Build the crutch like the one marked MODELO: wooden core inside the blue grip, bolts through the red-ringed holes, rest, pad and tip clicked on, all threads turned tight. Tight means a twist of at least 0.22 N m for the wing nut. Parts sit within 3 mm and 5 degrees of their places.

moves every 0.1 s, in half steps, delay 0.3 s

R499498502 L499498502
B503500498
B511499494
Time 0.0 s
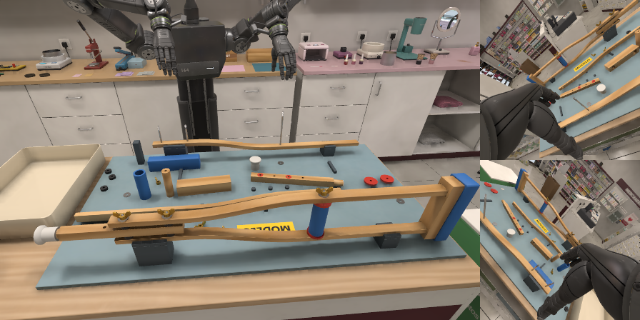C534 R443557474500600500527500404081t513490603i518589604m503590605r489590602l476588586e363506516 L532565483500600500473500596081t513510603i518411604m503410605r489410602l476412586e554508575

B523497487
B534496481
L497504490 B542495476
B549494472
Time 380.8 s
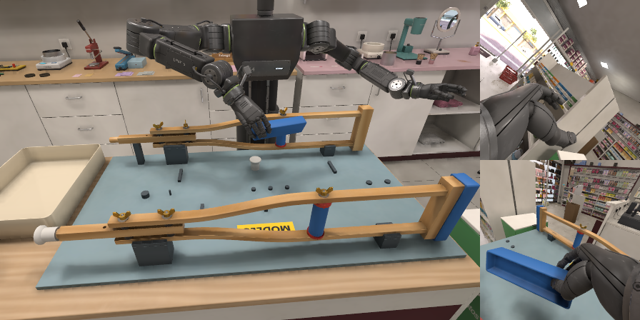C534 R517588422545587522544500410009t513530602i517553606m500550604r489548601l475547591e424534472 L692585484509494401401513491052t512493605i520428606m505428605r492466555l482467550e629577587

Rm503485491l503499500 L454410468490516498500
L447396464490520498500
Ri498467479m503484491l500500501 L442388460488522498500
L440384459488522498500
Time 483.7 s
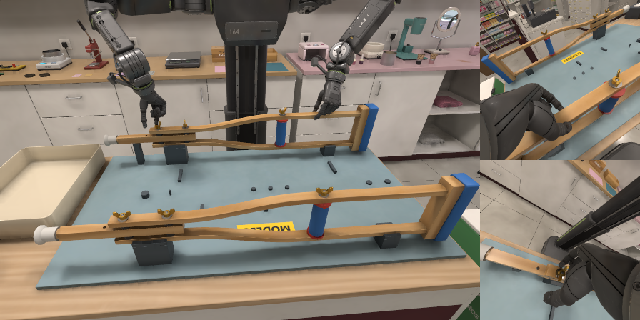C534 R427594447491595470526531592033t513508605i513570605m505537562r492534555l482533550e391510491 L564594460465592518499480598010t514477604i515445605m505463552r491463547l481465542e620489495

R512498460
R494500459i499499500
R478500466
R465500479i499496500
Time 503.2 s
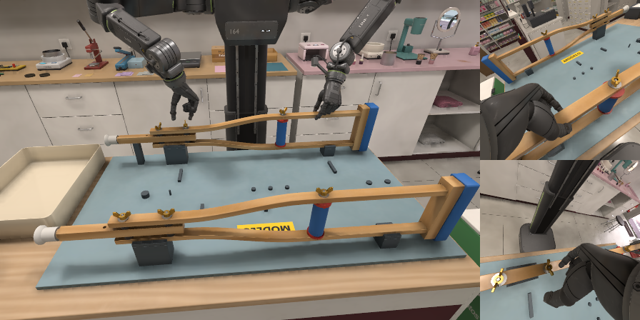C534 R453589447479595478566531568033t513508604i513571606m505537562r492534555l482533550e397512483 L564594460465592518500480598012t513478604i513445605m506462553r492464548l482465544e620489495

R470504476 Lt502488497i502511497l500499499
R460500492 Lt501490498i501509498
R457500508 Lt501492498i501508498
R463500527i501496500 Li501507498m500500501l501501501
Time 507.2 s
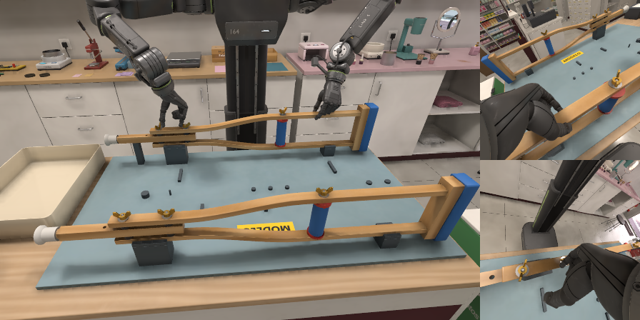C534 R444594446479595478567531568032t513508605i511569605m505537562r492534555l482533550e394514486 L564594460465592518500480598011t513478604i513445605m506462553r492464547l482465543e620489495

R547502504i501507501 Lt501484495i502513496
R543502486i500509501
R534500472i500509500 Lt501487497i501512497
R514498461i499507500 Lt501489497i501511497
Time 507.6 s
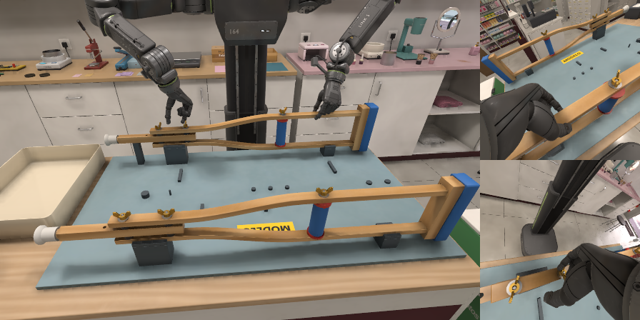C534 R448594451479595478567531568029t513508605i514562605m505537562r492534555l482533550e393514488 L564594460465592518499480598011t513478604i513445606m506462553r491464547l482465543e620489495

R499498457i498505500
R480500463i498502500 Lt501491498i502510498
R467500475i498499500 Lt500493498i501508498
R458500491i498496500e490494511 Lm500501501r500500501l500501501
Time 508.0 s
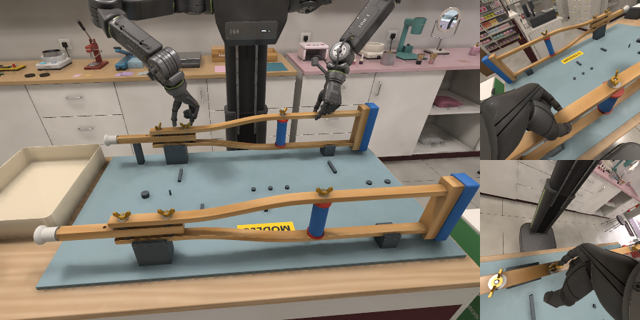C534 R452594446478595478566531568035t513508605i515574606m505537562r492534555l482533550e398514482 L564594460465592518499480598011t513477604i512444606m506462553r491464547l482465543e620489495

R455500507i499493500 Lt500495499i501506499m500501502
R461500524i500492500 Lt500493498i501507498r500500502l501501502
R473498539i502491500 Lt500489497i501510497r500500501l501500501
R489500547i503492500 Li501510497m500499499r500500499l501500500
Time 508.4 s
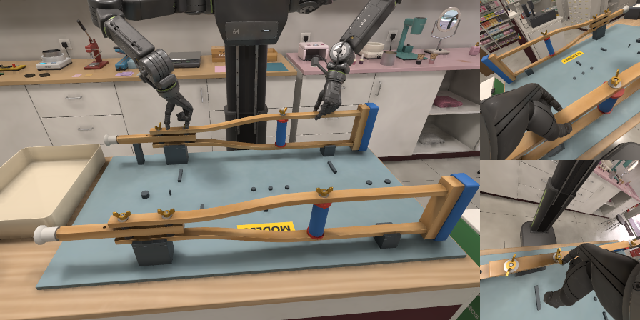C534 R447594442479595478567531568037t513508604i511578605m505537562r492534555l482533550e398515482 L564594460465592518500480598012t513478604i513445606m506463553r491464548l481465543e620489495

R506500549i503493500 Lt500485496i502513496l500499499
R523502542 Lt501479493i503518494
R538502531i502502501 Lt501478493
R542502509i501505501 Lm500500499r500499499l500500499
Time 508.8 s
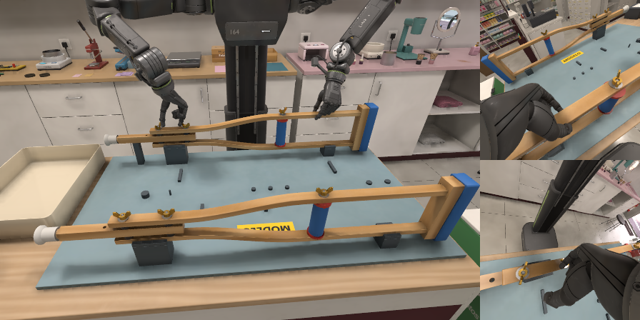C534 R444594447479595477567531568031t513508605i511566604m505537562r492534555l482533550e394514487 L564594460465592518500480598012t513479604i513446605m506462554r491464548l482466544e620489495

R539498491t500502500i500499501 Lt502480494
R524484487t500508500i499494500 Lt502483495i503516495
R512472496t500512500i499490500 Lt501486496i502513496
R512474509t500512500i498501500 Lt501489497i502511497
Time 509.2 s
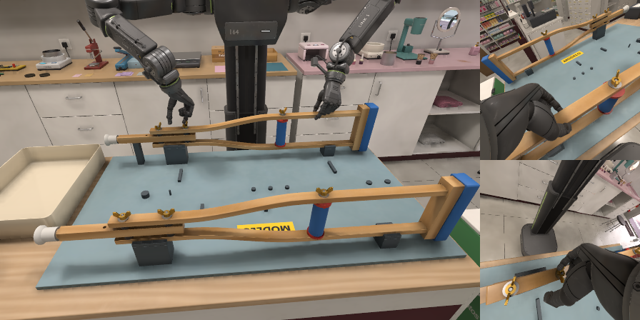C534 R449594451479595478567531568029t513508605i514563605m505537562r492534555l482533550e394514487 L564594460465592518499480598011t512477604i513445605m506462553r491464547l481465543e620489495

R518486519t500509500i499501500 Lt500492498i501509498
R516498521t501512497i501486496m500500499l501500500 Lt500493498i501507498m500500501r500500501l501500501
Rt500501500i500496500m500499500 Lt500494498i501506498m500500502r500501501
Rt500501500i500497500 Lt500494499i501506499m500501502r500501502l501501502
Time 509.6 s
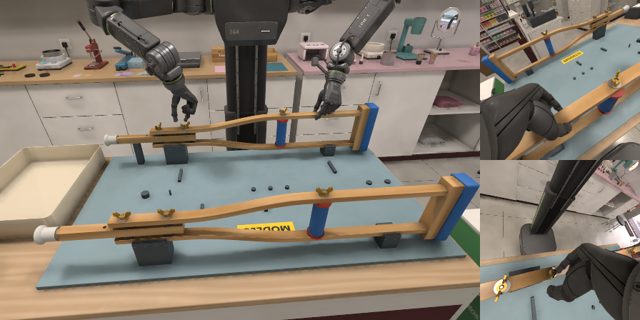C534 R451591450479595478566531568015t513520605i513559606m505537562r492534555l482533550e395513485 L564594460465592518499480598011t513477604i513445606m506462553r491464547l481465543e620489495

Rt502518494i503485494m500500499r500500499l500500499 Lt500491498i501508498m500501502
Rt500499500i500500501m500501500r500500501l500500501 Lt501484496i502515496
Rt500507498i500493498r499500500l500499500 Lt502477492i504522492
Rt499492503i498509503m500500501r500500501l500500501 Lt501480493i503519493m500499499r500500499l500499499
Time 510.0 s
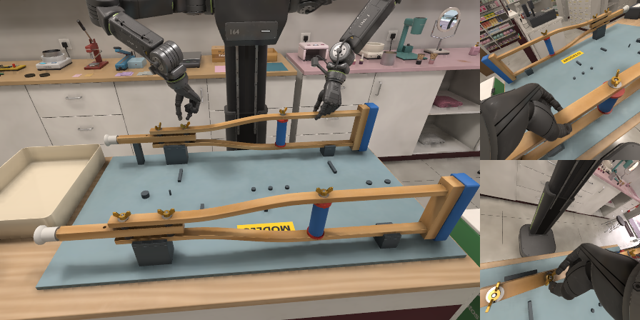C534 R453591452479595478566531568007t513525604i513552605m505536562r492534555l482533550e395514485 L564594460465592518499480598012t513478604i513445606m506463554r491465549l482466544e620489495

Lt501483495i501516495r500499498
R499500502 Lt500484495i500515495m500499498
Lt501486496i502514496l500500499
Lt501489497i502511497
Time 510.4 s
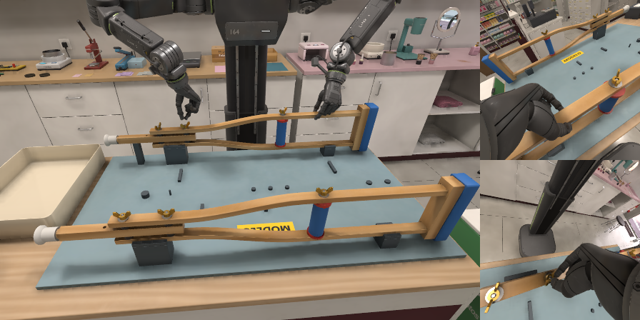C534 R453591452479595478566531568001t513529604i513549604m505537562r492534555l482533550e395514485 L564594460465592518499480598010t513477604i514445605m506463555r492465549l482465544e620489495

Lt500491498i501508498
Lt500493498i501506498
Lt500494499m500501501r500501501l501500501
R499500502500494500500 Li501506499m500501502r500501502
R499502504500462500500e512496485 Lt500489497i501510497l500501502
R496506505500426500500 Lt501482495i502516495l500500501
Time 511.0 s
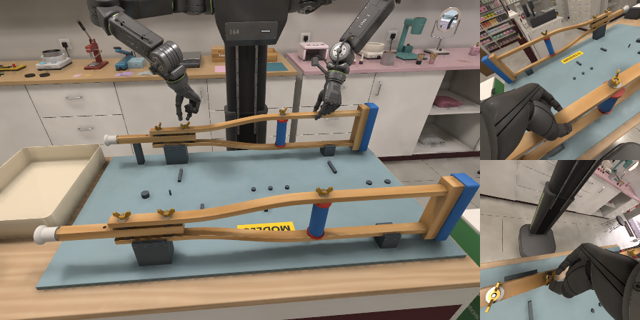C534 R453591452479595478566531568007t513526605i513553606m505537562r492534556l482533550e395514485 L564594460465592518500480598012t513478604i513445605m506462553r492464547l482465543e620489495

R496506505500398500500 Lt502480494i503519494m500500499r500500499l500500499
R497506503500396500500e527488467 Lt502481494i503518494r500499498
R497512503499424502500 Lt502483495i503517495m500499498
R499520504499460502500 Lt501485496i502514496
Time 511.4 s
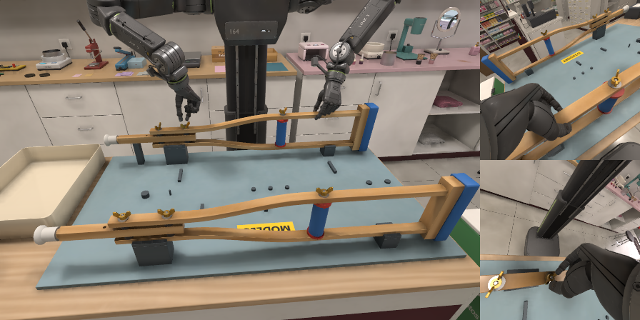C534 R453592452485595473547531583007t513526605i513553606m505537562r492534556l482533550e396513483 L564594460465592518500480598011t513477604i513445605m506463555r492465549l482466545e620489495

R499522504 Lt501487496i502512496
R499520502500504500500 Lt500489497i501510497
R502512501500534500500 Lt500492498i501507498
R504506501500568500500 Lt500491498i501508498m500500501
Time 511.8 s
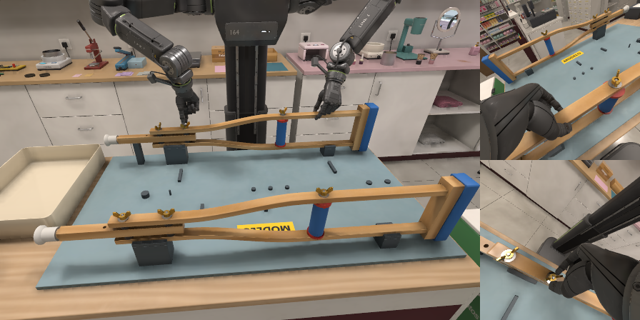C534 R453595452497595469509531595007t513526605i513553606m505537562r492534556l482533550e400512479 L564594460465592518499480598011t513477605i513445605m506462553r492464547l482466543e620489495

R504500499500594500500e482504519 Lt501488497i502511497
R504500499500604500500 Lt501487496i502512496
R504498499498606499500 Lm500500499l500499500
R504500499498606499500e477502528 Lt501486496i502513496
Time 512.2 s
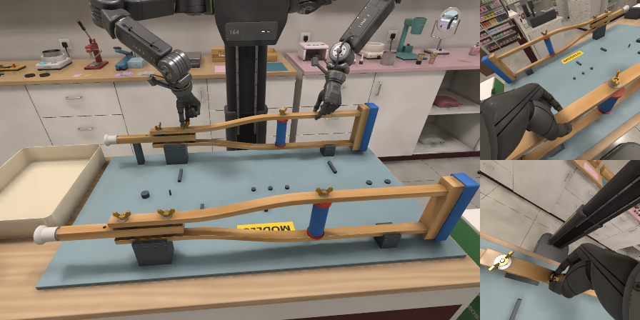C534 R453597452490595471531531590007t513525605i513553606m505537562r492534556l482533550e400514479 L564594460465592518500480598012t513478605i513445605m506462553r492464547l482466543e620489495

R503498497498606499500i499499499 Lt501481494i502518494
R503500497500606500500t501501499 Lt502475491i504524491
R501498496500606500500e480494525 Lt502474490i504525490
R501498496500606500500 Lt502476491i504523491
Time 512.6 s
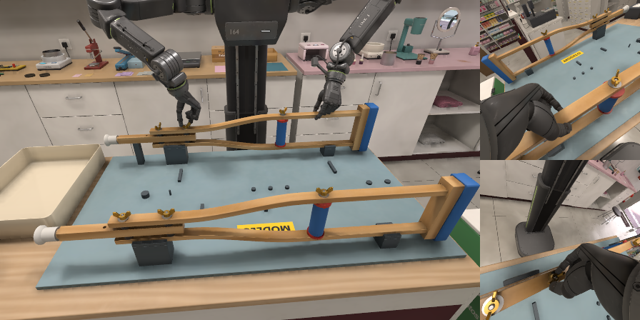C534 R453597452474595482577532555008t512525605i513553606m505537562r492534556l482533550e396514484 L564594460465592518499480598011t513477604i513445605m506462553r492464547l482465543e620489495

R501498496499606497500t502501500 Lt502478492i503521492
R501498496499606497500t501503500i500498500m500500499r500500499l500500499 Lt501480493i499520493
R499498497498606499500m500500498r500500498l500500498 Lt501475490i499525489
R497498497500606500500 Lt503478492i503521492
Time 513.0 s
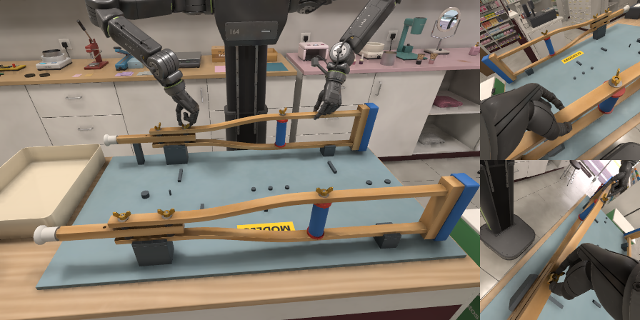C534 R453597451468595500595532500007t512525604i513553605m505537562r492534556l482533550e393514488 L564594460465592518499480598010t514477604i519445606m506462552r492464547l482465543e620489495

R497498497500606500500i500497499m500500498r500500498 Lt502484495i501517495
R497500497500608500500e495506507 Lt502487496i500514496
R496500499500608500500 Lt502490497i501511497
R496498501498608499500i500499500 Lt502492498i501508498
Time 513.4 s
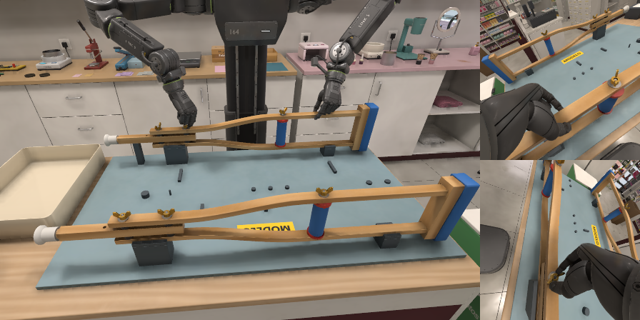C534 R453597451474595518577532444006t512527604i513553605m506537561r492534554l482533549e390515492 L564594460465592518499481598010t513476604i513445605m506462552r492464547l482465543e620489495

R496498501498606499500t501501500 Lt502493499i501506499m499500501
R496498501498602499500r500500501 Lt501492498m499500502r500501501l501501501
R496498501500572500500t501501500m500500501 Li501507498
hold
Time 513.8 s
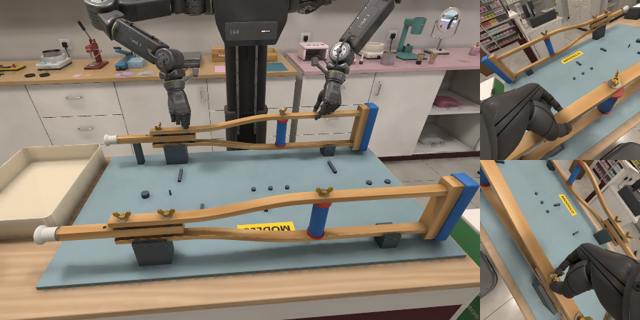C534 R453597451490595530530531410006t512526604i513553605m506537560r492534553l482533548e390516493 L564594460465592518500480598012t513478604i512445605m506462552r492464547l482465543e620489495

Lt501493499i501506499r500500501
Lt501489497i501510497
Lt502483495i502516495
Li502517494r500499499
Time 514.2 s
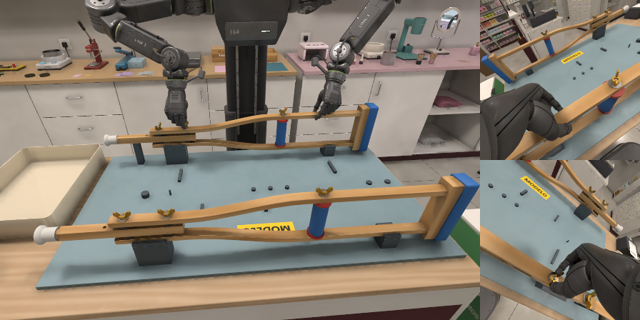C534 R453597451503595531493531405007t511526605i513552605m506537560r492534554l482533548e390519493 L564594460465592518500480598012t513478604i513445605m505462554r492465548l482466544e620489495

R499500502500510500500l500500501 Li502515495m500500499l500499499
R499500502500524500500e505500491 Lr500499498
R499500502500530500500
Li503516495
R499498502499510502500
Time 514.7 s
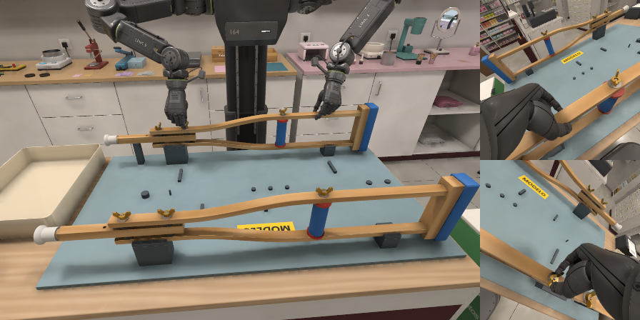C534 R453597451504595531490531405007t510525605i513552605m506537561r492534554l482533549e391519492 L564594460465592518500480598011t513477604i513445605m505462554r492464548l482465544e620489495

R499498502
hold
hold
R501494503500452500500t503501500i499500500 Lt501482495
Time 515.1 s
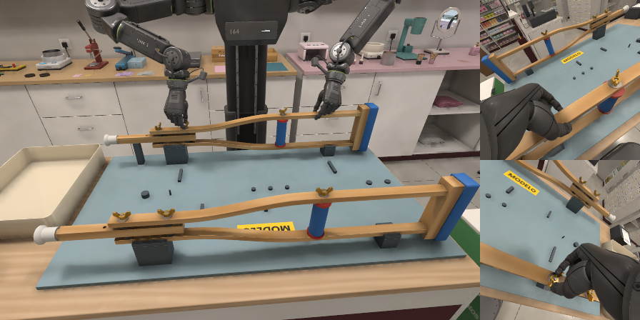C534 R453597451507595530480531407007t509525605i513552605m506537561r492534554l482533549e391519491 L564594460465592518500480598011t513477604i513445605m505462553r492464547l482465543e620489495

R505490504500402500500t503500500i499502500m500500501r500500501e491484514
R505486504500364500500t503498500i499503500l500500501e491476514
R506484506500352500500i500503500m500500502
R506484506501350498500 Lt501485495i501514496
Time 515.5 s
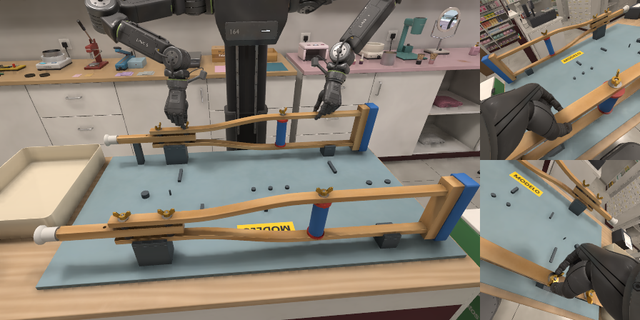C534 R453597451503595531492531405007t510525605i513552605m506537561r492534554l482533549e391519492 L564594460465592518499480598011t513477605i514445605m505462553r492464547l482465543e620489495

R506482506501350498500 Lt501488496i501512497m500500499
R504482506501348498500 Lt501489497i501510497
R504484508499348497500 Lt501491498i501509498
R501490509499348497500e521492467
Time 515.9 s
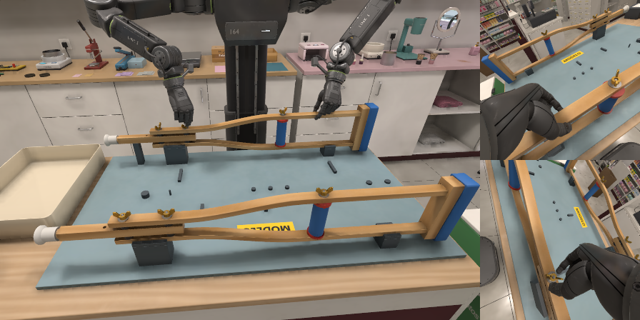C534 R453594451478595523566532432010t512523605i513555605m506537563r492534555l482533550e389515494 L564594460465592518499480598011t513477604i513445605m505462553r492464547l482465543e620489495

R501494509500348500500t500502500i500498500e528492457 Lt501489497i501510497
R499496508500348500500t500504499i500497499m500500499l501500499e532492454
R498498510500348500500t500502500i500498500l501500500e534494455 Lt501490498i501508498
R497498509500348500500t500503499i500498499 Lt501489497i501509498
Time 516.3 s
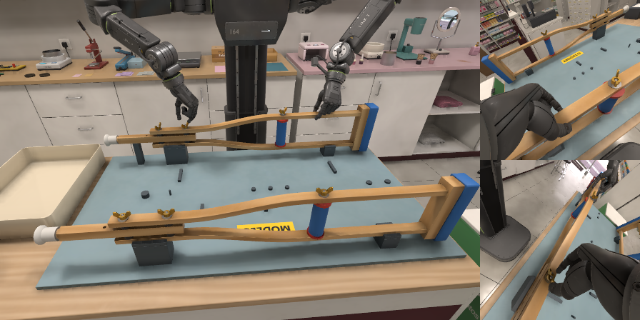C534 R453592451469595497595531508010t512523605i513556605m506537563r492534555l482533550e391513491 L564594460465592518500480598012t513478605i513445606m505462552r492464547l482465543e620489495

R494500506500348500500m500500499r500500499l500500499 Lt502486496i502512497
R494502504500348500500t500499500i500500501m500500501r500500501l500499500e535490457
R492508504502356501500i500500501e538480461 Lt502487497i502512497
R495514502502398501500i500501501l500500501 Lt501489497i501510497
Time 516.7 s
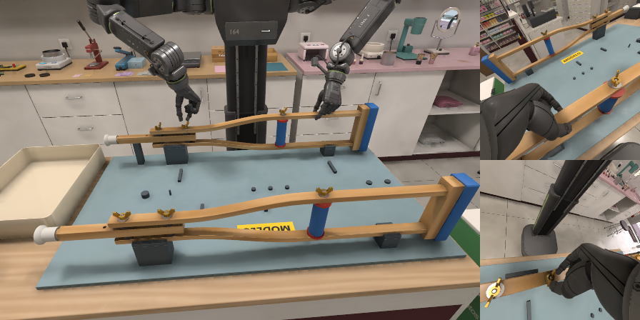C534 R453592452483595474554532578005t512527604i513553605m506537562r492534555l483533550e396512484 L564594460465592518500480598011t513478604i512445605m505462552r492464547l482465543e620489495

R497520503
R499522502499482502500 Lt501490498i501509498
R499520502497502501500 Lt501490497
R502512501498532499500 Lt501488496i502511497
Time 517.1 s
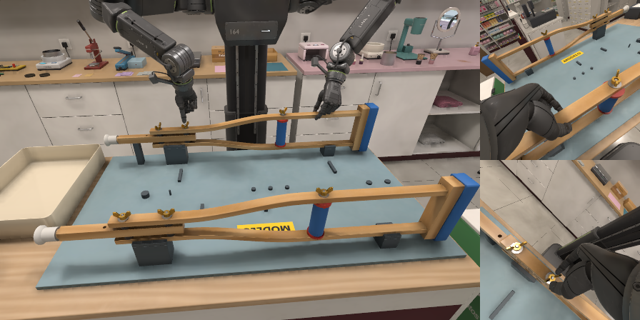C534 R453594452505595470486531594007t512526604i513553606m506537563r492534556l482532550e401510478 L564594460465592518500480598011t513478604i513445605m505462552r492464547l482465543e620489495

R504506501500562500500 Lt501489497i502510497
R506502502500586500500 Lt501490498i501509498
R506500502500594500500 Lt501487497i501511497
R504500501498596499500t501501500 Lt501483495i502516495m500500501
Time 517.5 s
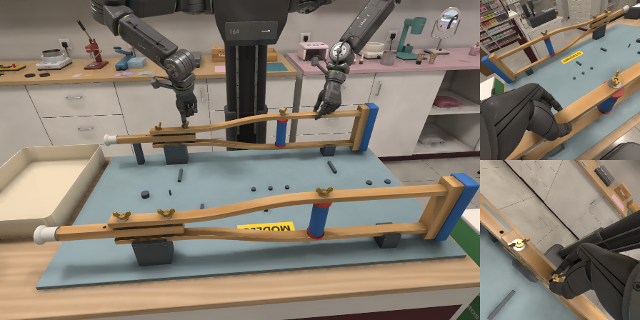C534 R453597452503595469491531595007t512525604i513554606m506537563r492534556l482533550e402511477 L564594460465592518500480598011t513478604i513445606m505462552r492464547l482465543e620489495

R504500499500596500500i499499499 Lt501484495i502515495
R505498498500596500500t504502500 Lt501487496i502512496
R505498498500596500500e482500521 Lt502489497i502511497
R505498498498596499500t506502500
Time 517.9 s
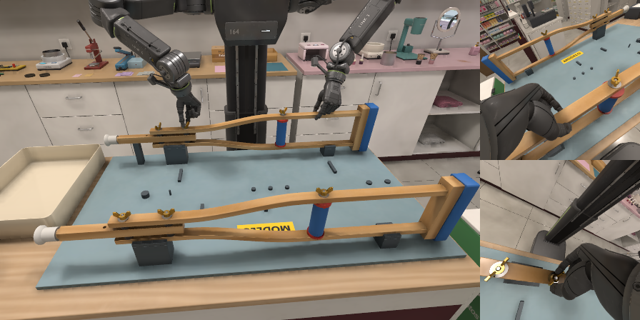C534 R453597452486595472541531586008t510524604i514553606m506537563r492534556l482533550e400513480 L564594460465592518500480598011t512477604i512445605m505462553r492464547l482465543e620489495

R503498497498596499500t506503500i499499500 Lt502485495i503516495
R503498497498596499500t504505499i500498499m500500499r500500499l500500499 Lt501484495i502517495
R501498496499590497500m500500498r500500498l500500498e484496522 Li502517495
R503500499499564497500t504504499m500500497
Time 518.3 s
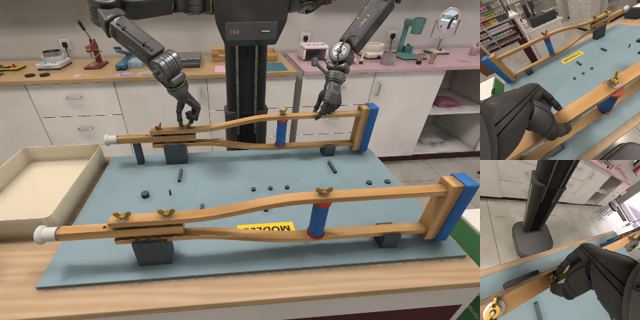C534 R453597452473595484580532551008t510524604i513553605m506537563r492534556l482533550e396514484 L564594460465592518499480598011t513477604i513444605m505462553r492464547l482465543e620489495

R501498498i499498500r500500498 Li503517495
R502498501500512500500 Lt502487496i503515495
Li502514496
Lt502488497
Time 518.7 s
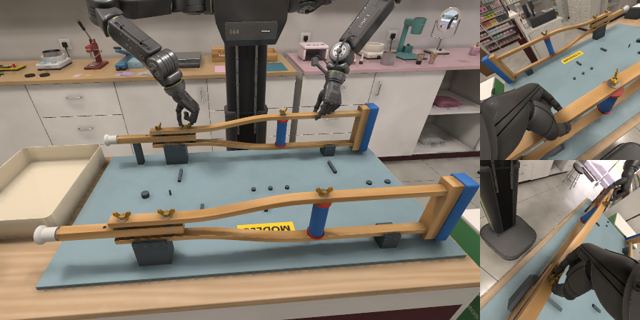C534 R453597452469595497595531509008t507525604i514553605m506537560r492534554l482533549e393513488 L564594460465592518499481598010t512476604i512444606m505462553r492464547l482465543e620489495

Lt501485496i502517495
R500498500497516501500
R501498498497544501500
R499498497499570502500 Lt502486496i503515496
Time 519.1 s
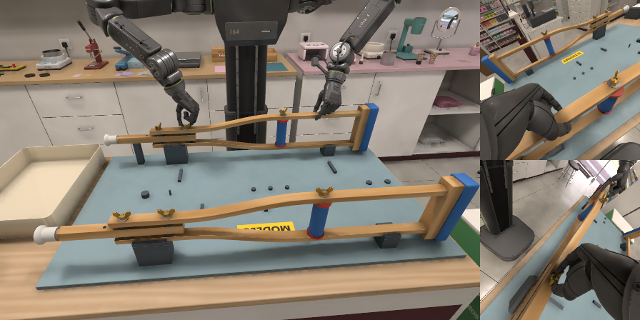C534 R453597452469595499595531506008t508525604i514553605m506537560r492534553l482533548e393513488 L564594460465592518499480598011t513476604i512444605m505462553r492464547l482465543e620489495

R499498496500584500500 Lt501489497i502513497
R499498497500572500500 Lt501491497i502512497
R499498497498546499500 Lt501493498i501510497
Lt501495499i501508498
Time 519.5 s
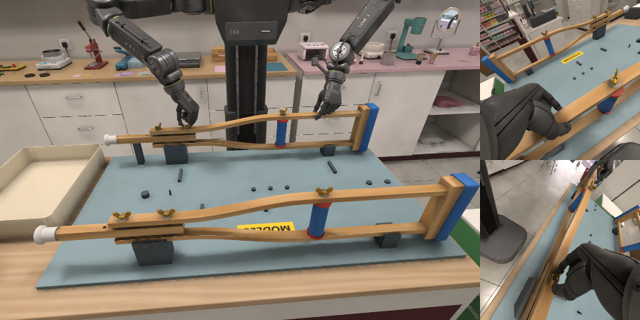C534 R453597452469595507593531482008t507525604i514553605m506537560r492534553l482533548e392513489 L564594460465592518499481598010t513476604i513444606m505462553r492464547l482465543e620489495

Lt500494499i501509498m500500501r500501501l500501501
Lt501490497i502514496
Lt501485495i503519494
R498498499499494502500m500500499r499501499l500501499 Lt501487496i502518495r499500499l500500499
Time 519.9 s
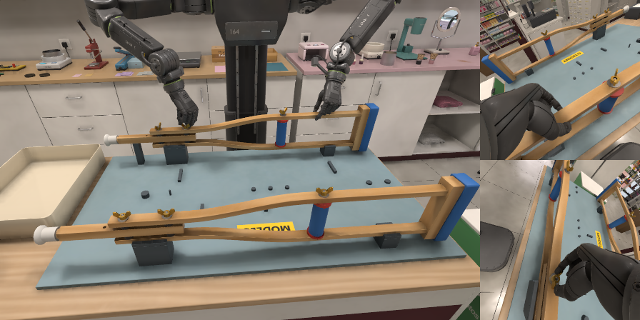C534 R453597452473595514586531458007t503525603i515552605m506537560r492534553l482533548e391514492 L564594460465592518499480598011t513476604i513443606m505462553r492464547l482465543e620489495

R497500501499462502500t510502501i499500500m499500500r499501500 Lt501486496i502519494m500500499l500499499
R499500504499422502500t510499501i498503500m500500502r500500502l500500501e512490479 Lt501485495r500499499
R498500506498392499500t509497501i498504500m500500503r500500502 Lt501486496i503517495
R500498506498384499500r500500502 Lt501488496i502514496
R500490506500408500500t505498500i498504500l500500501 Lt501489497i502512497
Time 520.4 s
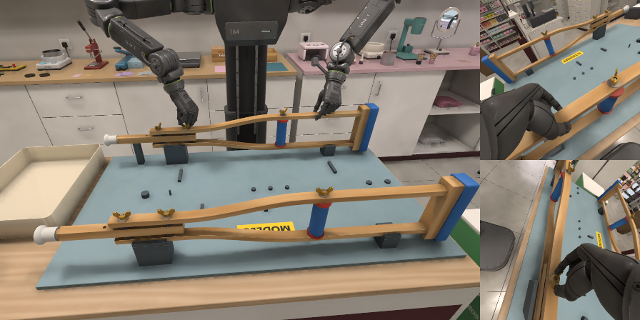C534 R453597452471595513588531463007t504525603i515552605m505537559r491534553l482534548e391514491 L564594460465592518500480598010t513476604i512444606m505462554r491464547l482465543e620489495

R500480506500440500500t502499500 Lt501491497i502511497
R501468504500472500500i499501500 Lt501491498i502510498
R501462504500488500500t499500500
R499470504i500499500 Lt501488497i502512497
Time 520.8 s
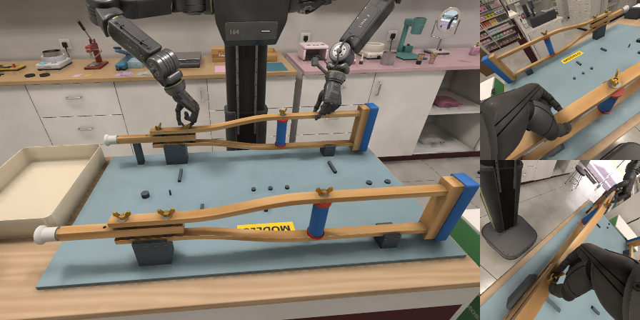C534 R453597451470595493593531520012t513522604i513556605m505537562r492534555l482533549e393513487 L564594460465592518500480598011t513477604i512445605m505463553r492464547l481465543e620489495

R499482502 Lt501488497i501510497
Lt500491498i500508498
Lt500493498i500506498m500500501r500501501l501501501
Lt500494499i500505499m500500502r500501502
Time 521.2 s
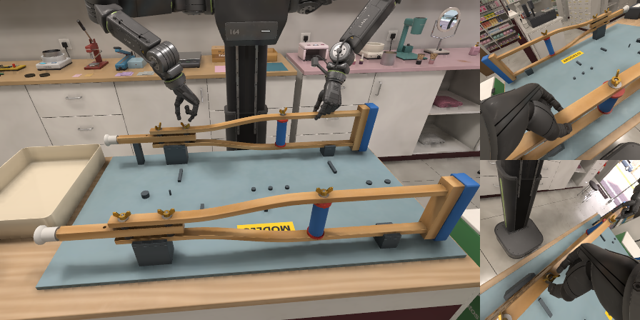C534 R453591452471595489590531532013t513522604i512557605m505537562r492534555l482533550e393512488 L564594460465592518499480598011t513478604i513445606m505463553r492464547l481465543e620489495

Lt501495499m500500503r500501502l501501502
Lt500497500i500502500m500500501r500500501l500500501
Lt500499500i500501500m500500499r500499499l500499499
Lt500501500i500499500l500500499
Lt500501500i500499500l500500499
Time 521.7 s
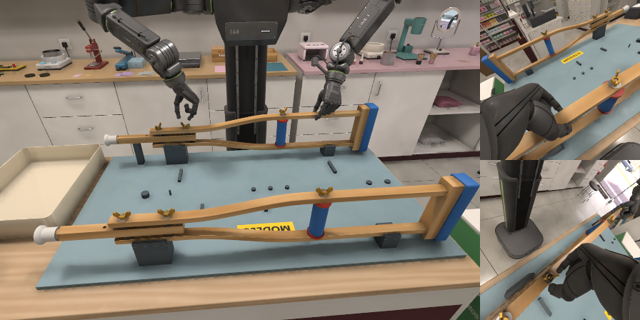C534 R453591452471595490590531532012t513522604i512556605m505537562r492534555l482533550e393511488 L564594460465592518500480598012t513478605i512444606m505463555r492465549l482466544e620489495

Lt500502500i500498500m500500499r500500499
Lt500503500i500497500
Lt500508499i500492499m500501502r500500501l500500501
Lt500508499i500490499m500501506r500503503l501502502
Lt500506500m500501506r500502505l500501504
Li500496500m500500505r500501503
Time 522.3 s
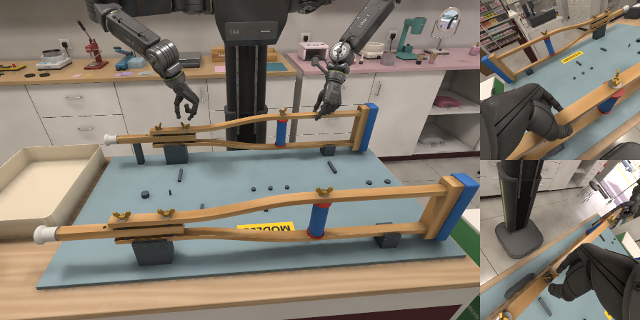C534 R453591452471595490590531532012t513522604i512556605m505537562r492534555l482533550e393511488 L564594460465592518500480598016t512481605i512442606m505463553r492464548l482466543e620489495

Lm500499504r500500502l500500502
Lr500500502l500500501
L501492503r500501502l500500501
L501478503m500500501r500500502l500500501
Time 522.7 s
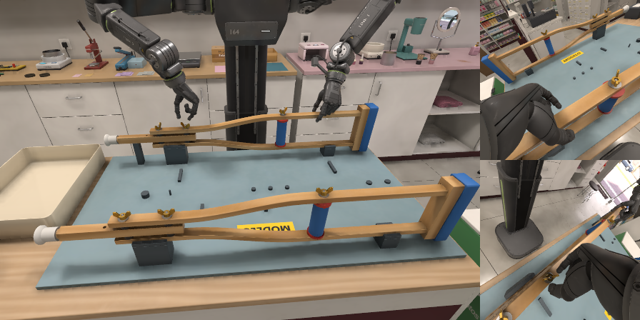C534 R453591452471595490590531532012t513522604i512556605m505537562r492534555l482533550e393511488 L564594460465592518500480598028t512489604i512432605m505464559r492466552l482467547e620489495

L499462502r500500502l501500502
L499452502
L499450502
L501456503
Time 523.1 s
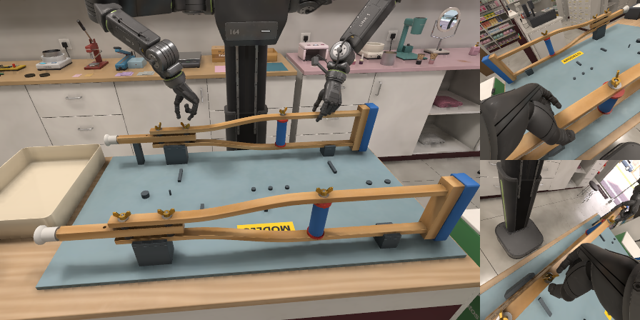C534 R453591452471595490590531532012t513522604i512556605m505537562r492534555l482533550e393511488 L564593460465592518499480598029t512489605i512432605m505463562r492467554l482467548e620488495

L501466503
hold
hold
L499498502
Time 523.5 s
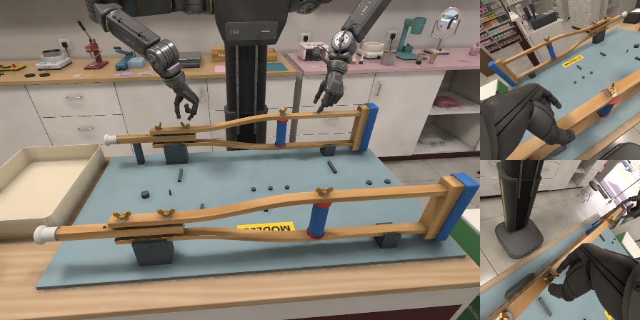C534 R453591452471595490590531532012t513522604i512556605m505537562r492534555l482533550e393511488 L564585460465592518499480598029t512489605i512432605m505463562r492466555l482467550e618480498

hold
hold
hold
R522496504500492500500t500497500i500504500 L516502504500500494500t500499500i500501500
